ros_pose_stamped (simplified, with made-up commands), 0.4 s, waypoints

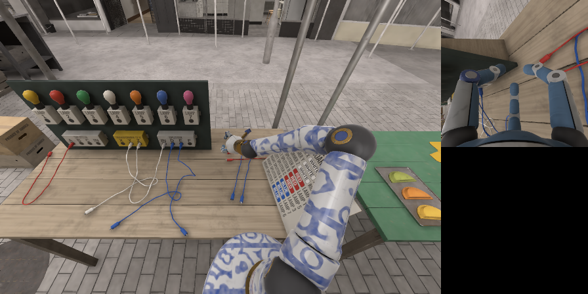R 665 116 145, 74 32 -59, -52 -26 -81, 36, tips 0 -26 147, 22 13 146, -23 13 146. Base. Head 0 46. Camera 21 151 774, 70 0 -72, 0 -100 0
pose: {position: {x: 0.6647, y: 0.1157, z: 0.1450}, orientation: {x: -0.753, y: 0.476, z: -0.256, w: 0.376}}
gripper: {position: 0.0360}
thumb: {thumb_x: 0.0000, thumb_y: -0.0261, thumb_z: 0.1466}
index: {index_x: 0.0224, index_y: 0.0131, index_z: 0.1464}
middle: {middle_x: -0.0226, middle_y: 0.0127, middle_z: 0.1463}
base: {forward: 0.0000, left: 0.0000, turn_left: 0.000}
head: {pan: 0.001, tilt: 0.799}

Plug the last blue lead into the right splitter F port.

pose: {position: {x: 0.6395, y: 0.1088, z: 0.1748}, orientation: {x: -0.847, y: 0.292, z: -0.148, w: 0.418}}
gripper: {position: 0.0357}
thumb: {thumb_x: 0.0000, thumb_y: -0.0257, thumb_z: 0.1464}
index: {index_x: 0.0224, index_y: 0.0132, index_z: 0.1464}
middle: {middle_x: -0.0220, middle_y: 0.0127, middle_z: 0.1462}
base: {forward: 0.0000, left: -0.0003, turn_left: 0.000}
